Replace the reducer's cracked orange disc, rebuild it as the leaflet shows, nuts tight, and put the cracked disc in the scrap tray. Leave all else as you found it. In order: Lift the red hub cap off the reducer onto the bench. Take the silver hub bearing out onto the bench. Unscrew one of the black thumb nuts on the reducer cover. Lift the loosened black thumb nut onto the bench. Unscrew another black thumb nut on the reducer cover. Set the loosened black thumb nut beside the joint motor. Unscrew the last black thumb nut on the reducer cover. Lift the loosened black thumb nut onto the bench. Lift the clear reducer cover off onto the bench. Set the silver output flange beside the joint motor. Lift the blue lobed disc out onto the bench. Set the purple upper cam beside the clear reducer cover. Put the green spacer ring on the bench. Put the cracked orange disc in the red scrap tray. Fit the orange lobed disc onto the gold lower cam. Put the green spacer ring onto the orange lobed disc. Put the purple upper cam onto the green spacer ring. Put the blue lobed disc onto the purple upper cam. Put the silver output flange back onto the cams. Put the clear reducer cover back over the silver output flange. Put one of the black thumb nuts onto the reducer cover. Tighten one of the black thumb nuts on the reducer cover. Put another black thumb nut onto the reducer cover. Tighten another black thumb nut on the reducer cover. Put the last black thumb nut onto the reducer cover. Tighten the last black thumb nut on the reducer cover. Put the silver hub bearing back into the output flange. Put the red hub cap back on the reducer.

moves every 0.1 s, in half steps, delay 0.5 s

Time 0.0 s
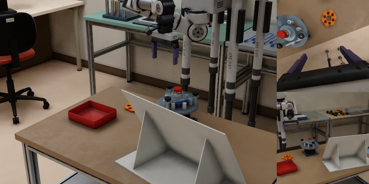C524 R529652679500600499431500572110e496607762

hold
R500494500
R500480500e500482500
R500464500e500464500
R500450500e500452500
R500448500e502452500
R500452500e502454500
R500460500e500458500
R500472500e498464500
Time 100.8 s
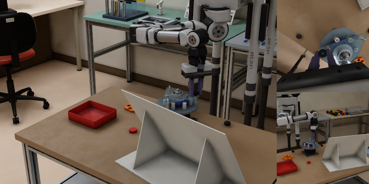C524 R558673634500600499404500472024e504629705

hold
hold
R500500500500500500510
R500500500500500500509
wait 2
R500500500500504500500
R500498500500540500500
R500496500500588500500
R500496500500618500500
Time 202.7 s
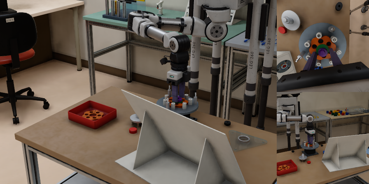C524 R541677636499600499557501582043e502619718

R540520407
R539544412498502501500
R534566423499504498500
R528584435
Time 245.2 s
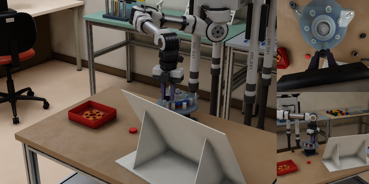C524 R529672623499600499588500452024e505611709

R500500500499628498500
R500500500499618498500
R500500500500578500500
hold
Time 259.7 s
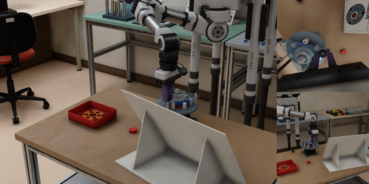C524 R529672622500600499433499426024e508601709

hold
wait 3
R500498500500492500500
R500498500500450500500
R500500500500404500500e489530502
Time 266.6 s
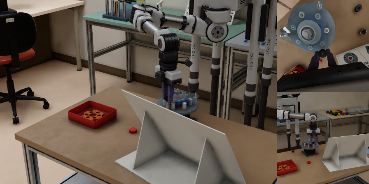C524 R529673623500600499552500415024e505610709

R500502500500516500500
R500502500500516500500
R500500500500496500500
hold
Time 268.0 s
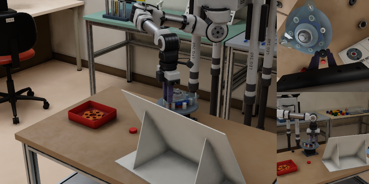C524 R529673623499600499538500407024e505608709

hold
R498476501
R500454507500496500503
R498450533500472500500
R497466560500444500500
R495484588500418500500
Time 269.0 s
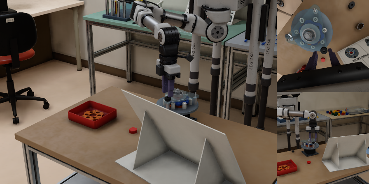C524 R529666625499600499545499411036e506605712

R495524610500394500500e512558613
R495540603500392500500
R496558585501390502500
R498582557503396501500
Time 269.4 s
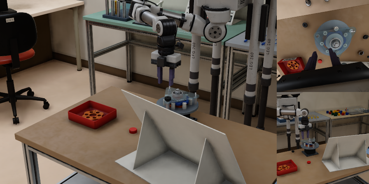C524 R528664645500600499589500455039e504609732

R499600530503406501500
R500604510500418500500
R499596503500428500500
R500572500500446500500
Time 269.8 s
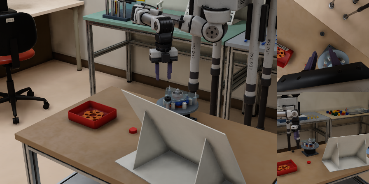C524 R527669667500600498596501528039e506620755

R500546500500464500500
R500522500
R500508500500494500500
R500500500
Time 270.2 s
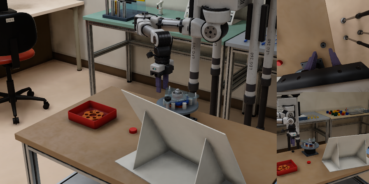C524 R527688675500600499558501582039e509633764

hold
R500502500
R500512500
R500522500
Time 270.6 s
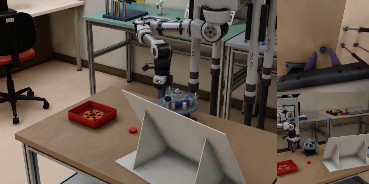C524 R527699675500600499533501594039e509638764

R501524502
R500520500
R500512500
hold
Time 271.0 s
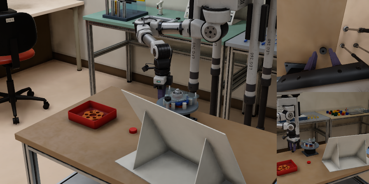C524 R527699675500600499532501595039e509638764

hold
R500500500500502500461
hold
hold
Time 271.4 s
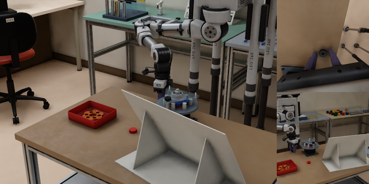C524 R527703675500600499532501595039e509640764

hold
hold
hold
hold
hold
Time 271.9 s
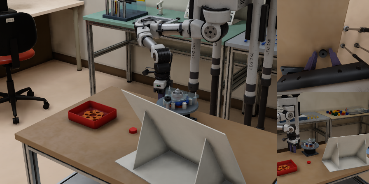C524 R527704675500600499533501594039e509640764

R500476500500482500500e499490506
R500448500500460500500e497472499
R500420500500434500500e496454498
R500404500500416500500e496446498
R501396497500404500500
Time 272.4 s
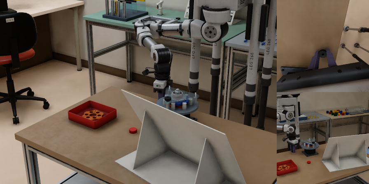C524 R527704675500600499533501594024e509640764

R503396491500400500500
R507408475500396500500
R514426457500394500500
R519448436500392500500
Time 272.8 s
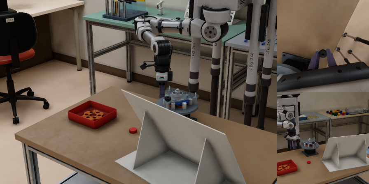C524 R527692675500600499500501600024e509635764

R522464422500394500500e477464407
R521482425500402500500e483466415
R519494439498418501500e489484430
R512510460498450501500
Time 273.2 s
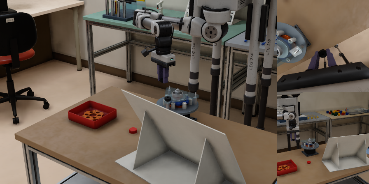C524 R528672672500600499435501576024e508625761

R505520479
R503518493
hold
hold
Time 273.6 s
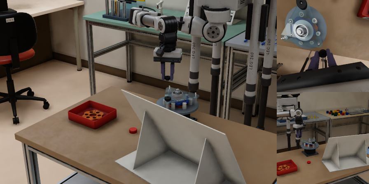C524 R532666658500600500401500515024e503619744

R500500500
hold
R500502500
R500504500
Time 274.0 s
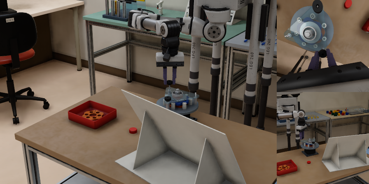C524 R533668654500600499400500500024e502621737

R500506500
R500510500
R500512500
R500512500
R500512500
R500512500
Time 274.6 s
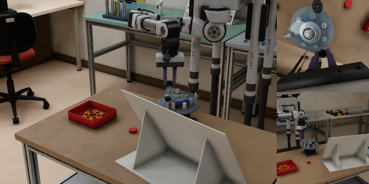C524 R533669653500600499400500500024e502621737

R500512500
R500516500
R500500500
hold
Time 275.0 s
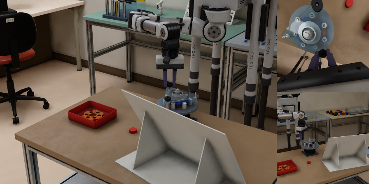C524 R533671653500600499400500500024e502622737

hold
hold
hold
hold
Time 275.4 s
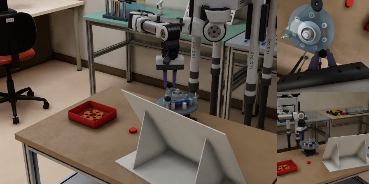C524 R533672653500600499400500500024e502623737

R500502500500550500500
R500502500500600500500
R500502500500626500500
R500502500500626500500
R500502500500626500500
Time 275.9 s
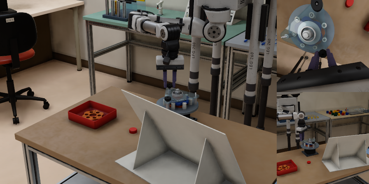C524 R533672653500600499400500500024e502623738

R500502500500628500500
R500502500499628498500
R500502500499628498500
R500502500502628499500
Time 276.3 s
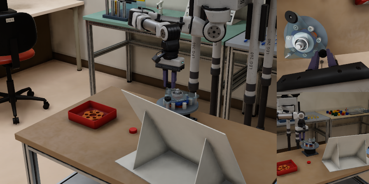C524 R533672653499600499421500562024e502619738

R500502500500628500500
R500502500500628500500
R500502500500628500500
R500502500500628500500e508472502
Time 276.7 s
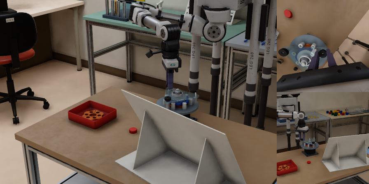C524 R533672653499600499499501600024e503614739

R500502500500628500500
R500502500500628500500e501494502
R500504500499628498500e500502500
R500504500499626498500e501496502
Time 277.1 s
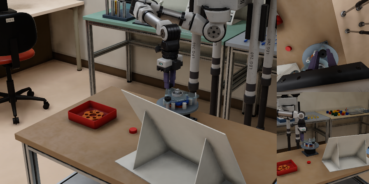C524 R533672653499600499578501563024e505607739

R500504500500626500500e497508499
R500504500502628499500
R500504500500628500500e497508502
R500504500500628500500e498506501
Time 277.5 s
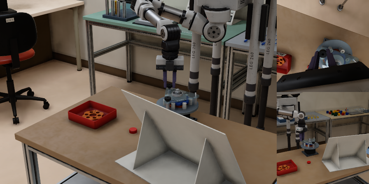C524 R533672653499600499598501479024e506602739

R500504500500628500500
R500504500500628500500e499504498
R500504500500620500500e496510501
R500504500499578498500
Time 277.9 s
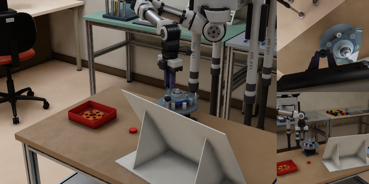C524 R533672653500600499544500410024e506602739

R500504500499532498500
hold
hold
R500500500500500500500
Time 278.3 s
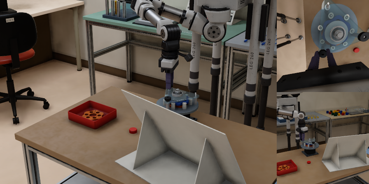C524 R533672653499600499458499409024e507601739

hold
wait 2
R500500500500500500510
R500500500500500500508
hold
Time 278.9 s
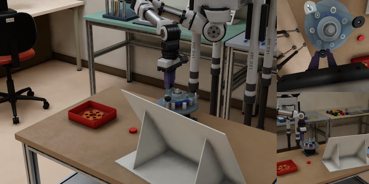C524 R533672653499600499437499422024e506602739

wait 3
R500500500500496500500
R500502500500458500500
R500504500500410500500
R499502498500380500500
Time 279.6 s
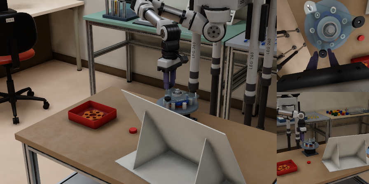C524 R533672653499600499437499422032e506602739

R499500498500374500500
R500500500500372500500
R500500500500372500500
R500500500498372501500
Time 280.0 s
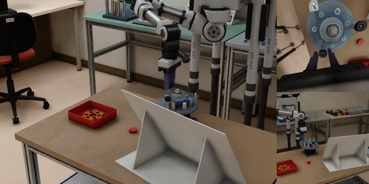C524 R533672653500600499453499412032e506602739

R500500500498372501500e493538500
R500500500500372500500
R500500500500374500500
R500500500500374500500
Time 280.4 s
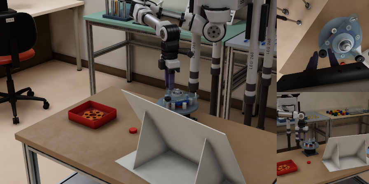C524 R533672653500600500539500408032e504609739

R500500500500372500500
R500500500500372500500
R500500500500372500500
R500500500500372500500
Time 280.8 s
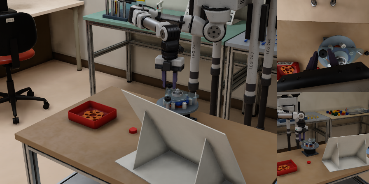C524 R533672653500600499596500473032e503616738

R502500499498372501500
R500500500498372501500
R500500500500372500500
R500500500500374500500
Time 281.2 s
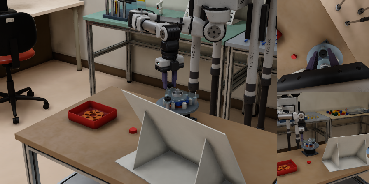C524 R533672653500600499582500558032e502621738

R500500500500374500500e502488499
R500500500500372500500
R498500501501372502500
R500500500500372500500
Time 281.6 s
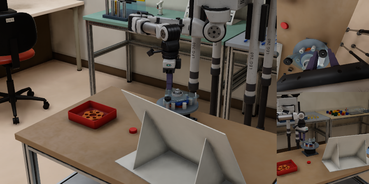C524 R533672653500600499505501600032e502625737

R500500500500376500468
R500500500500412500500
R500500500500460500500
hold
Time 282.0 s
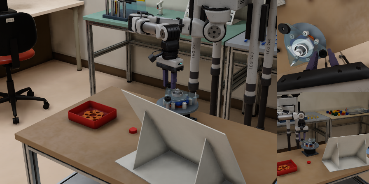C524 R533672653500600499425500567032e502625737

hold
hold
hold
hold
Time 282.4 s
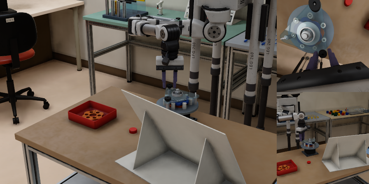C524 R533672653500600500400500501031e501629736

R500500500500550500500
R500500500500600500500
R500500500500626500500
R500500500500628500500
R500500500500628500500
R500500500500628500500
